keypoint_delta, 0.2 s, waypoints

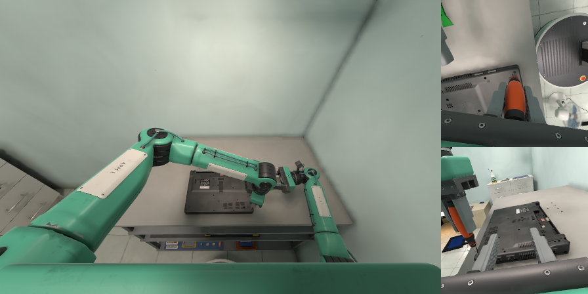R 226 642 390, -99 12 -1, -1 0 100, 50. L 152 639 280, 0 100 0, -37 0 -93, 26. Base. Head 0 46. Camera 760, 0 72 69, 100 0 0

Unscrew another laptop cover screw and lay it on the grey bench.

R500500499 L499500500503499529498499469 B500500500
